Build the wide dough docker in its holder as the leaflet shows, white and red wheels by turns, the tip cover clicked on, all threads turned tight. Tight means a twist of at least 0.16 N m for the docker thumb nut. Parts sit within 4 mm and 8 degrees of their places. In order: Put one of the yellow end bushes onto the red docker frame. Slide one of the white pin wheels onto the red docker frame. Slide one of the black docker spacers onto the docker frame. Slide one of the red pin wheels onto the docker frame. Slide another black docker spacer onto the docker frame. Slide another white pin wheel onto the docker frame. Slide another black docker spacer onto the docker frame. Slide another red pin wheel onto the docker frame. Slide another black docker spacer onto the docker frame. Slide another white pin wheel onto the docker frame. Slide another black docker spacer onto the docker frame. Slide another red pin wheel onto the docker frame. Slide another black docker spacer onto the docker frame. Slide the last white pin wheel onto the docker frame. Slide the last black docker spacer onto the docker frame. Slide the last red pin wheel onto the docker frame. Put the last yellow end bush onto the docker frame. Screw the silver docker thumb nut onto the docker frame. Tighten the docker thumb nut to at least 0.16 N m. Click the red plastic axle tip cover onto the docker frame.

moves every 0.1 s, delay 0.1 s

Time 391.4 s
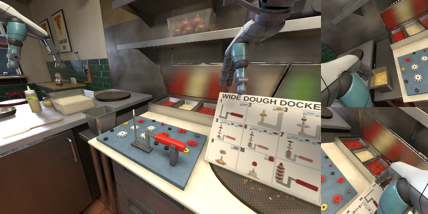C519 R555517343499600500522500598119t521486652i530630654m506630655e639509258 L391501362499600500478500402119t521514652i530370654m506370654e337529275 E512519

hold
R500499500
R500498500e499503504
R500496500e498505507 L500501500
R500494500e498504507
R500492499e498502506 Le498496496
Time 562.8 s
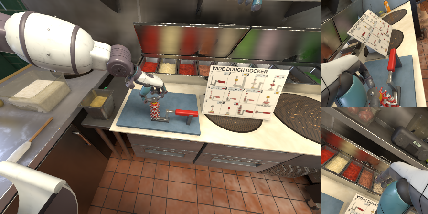C548 R566512366499600500525500597119t521486652i530630654m506630655e633527285 L490607356499600501409499459012t526465633i527421635m509445579e364510316 E514548

L499499501499525499500e495532505
L500499501499527499500
L500499501499531499500
L501499501499533499500
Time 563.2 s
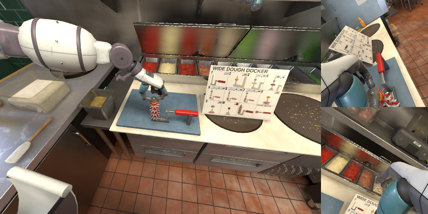C548 R566512366499600500525500597119t521486652i530630654m506630655e633527285 L490606356499600501400499490012t526465633i527421635m509445579e363521318 E514548

L501499500499536499500
L501499500499543500500e530510526
L502500500499550500500
L503500500499554500500e546504533
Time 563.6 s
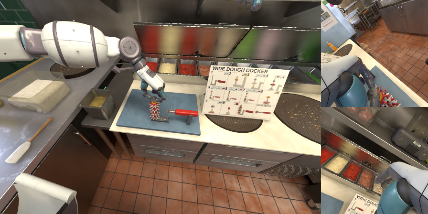C548 R566512366499600500525500597119t521486652i530630654m506630655e633527285 L491606356500600501412499548012t525465633i527421635m509445579e370528326 E514548

L502500499499556501500
L502500499500558501500e553500530
L502500498500558501500e552496526
L502500498500557502500e552488522
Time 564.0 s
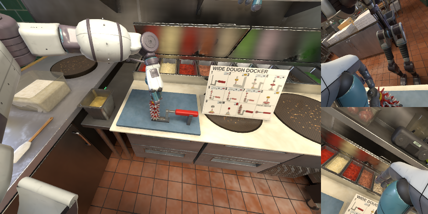C548 R566513366499600500525500597119t521486652i530630654m506630655e633527285 L491607356502600501474499597012t526465634i527421635m509445579e389530338 E514548

L502501498500557502500e548487518
L502500498501557502500t499492497e540489513
L501500498501555502500e532487509
L500500498501547502500e526476504
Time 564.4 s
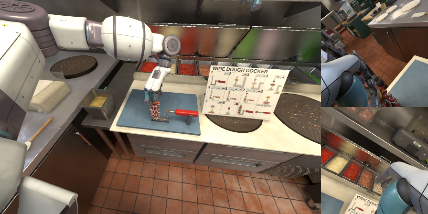C548 R566513366499600500525500597119t521486652i530630654m506630655e633527285 L491607355502600500554499584012t526465633i527421635m509445579e407526345 E514548

L500501498501536501500e518478501
L501500499501520501500
hold
hold
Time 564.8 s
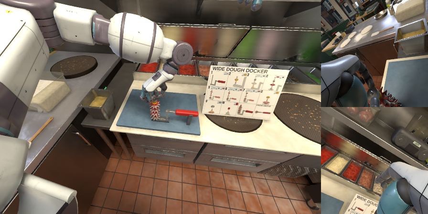C548 R566513367499600500525500597119t521486652i530630654m506630655e633527285 L491607355501600500589499545012t525465633i527421635m509445579e414519346 E514548

L501500500
Lt500494498i501507497
L501500499500499501500t500498499i500502499
L501500499500498500500t500501500i500499500
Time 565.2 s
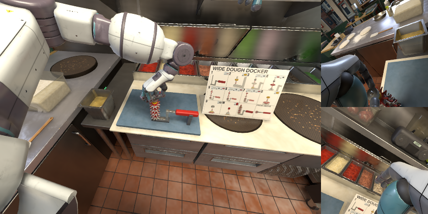C548 R566513366499600500525500597119t521486652i530630654m506630655e633527285 L491607355500600500589500545012t525465633i527421635m509445579e414519346 E514548

L501501500500496500500
L501501500500494500500t500502500
L500501500500489500500i500500499
L500501500500481500500t500504501i500497500e495502499
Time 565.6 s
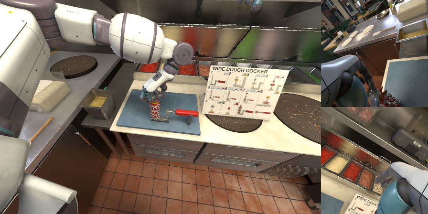C548 R566513366499600500525500597119t521486652i530630654m506630655e633527285 L491607355500600500587500550014t525467633i527419635m509445579e414520346 E514548

L500500501500466500500t500504500
L501499501499453500500e482507496
L501500501498447500500t500499500i499498500m500501506e474506493
L500500502499446500500m500502509
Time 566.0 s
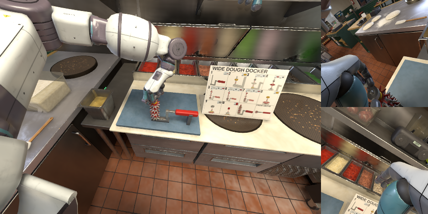C548 R566513366499600500525500597119t521486652i530630654m506630655e633527285 L491607355500600501556499583020t525471633i527417635m509445579e409522345 E514548

L499499503499446500500t499498500m500502509e460505485
L499499502499446499500m500500507
L499499502500446499500m500499505e451501476
L498500501500446499500e451499473
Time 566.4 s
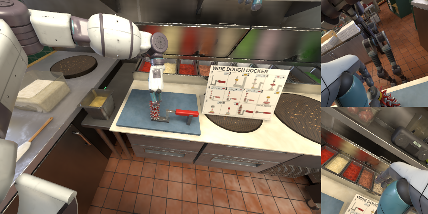C548 R566512366499600500525500597119t521486652i530630654m506630655e633527285 L492607356498600501480499598018t524469633i526415635m509447589e394523339 E514548

L499498501500446498500e450497469
L499499500500447498500m500500501e454495468
L499499500500451498500e462490470
L499499500500456498500
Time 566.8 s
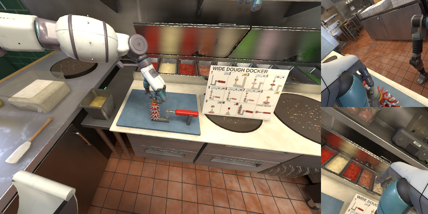C548 R566513366499600500525500597119t521486652i530630654m506630655e633527285 L491607356498600500417498555018t524469633i526415635m509446592e376521329 E514548

L499500499500462498500e480483478
L500500499501469498500
L500500500501474499500
L499501499501476500500e502471491
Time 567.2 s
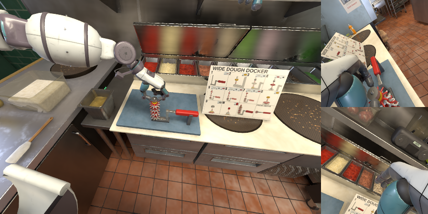C548 R566512366499600500525500597119t521486652i530630654m506630655e633527285 L491607356500600499400500501018t524469633i526415635m509446593e367514320 E514548

L499500499501476500500
L500499499501477500500e504479494
L500500498500478500500e495500496
L499501499500478500500e490515498
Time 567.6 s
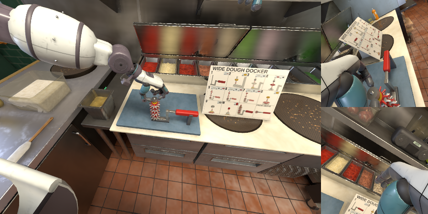C548 R566513367499600500525500597119t521486652i530630654m506630655e633527285 L491607356500600500406500467018t524469633i526415635m509446593e368503317 E514548

L498500500501478500500e488524500
Re500501501 L498500500501476501500e489532502
L498500501500470501500e492539506
L499499501501463500500e500534511
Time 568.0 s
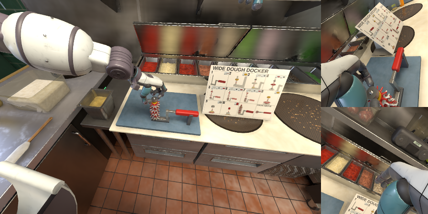C548 R566512366499600500525500597119t521486652i530630654m506630655e633527285 L490606355500600499422499438018t524469633i526415635m509446593e364512316 E514548

L499501499501459500500
L500501499500456501500
L501501499500453501500e544491533
L502501499500450502500
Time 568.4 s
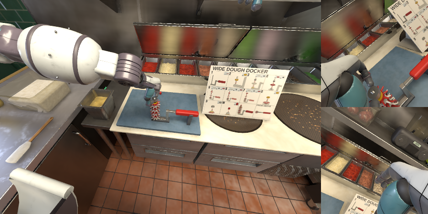C548 R566512366499600500525500597119t521486652i530630654m506630655e633527285 L490607356501600499469500405018t524469633i526415635m509446593e369521323 E514548

L502501499500447502500e562492538
L501502498499446503500e565490535
L501501498499449503500e560490528
L500501499499457503500
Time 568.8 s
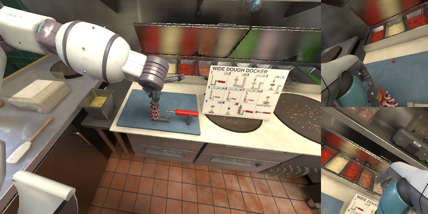C548 R566513366499600500525500597119t521486652i530630654m506630655e633527285 L490607356503600500543499410018t524469633i526415635m509446593e391518337 E514548

L500500500499467503500e535493513
L499501499498482503500
hold
hold
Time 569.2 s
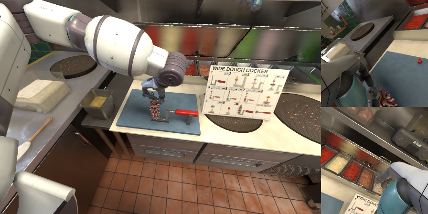C548 R566512366499600500525500597119t521486652i530630654m506630655e633527285 L490607356501600501580500440018t524469633i526415635m509446593e404515342 E514548

Lt500499500
L500500500i500502500
L501500501500501500500t500500499i500505500
L501500501500502500500t500500499
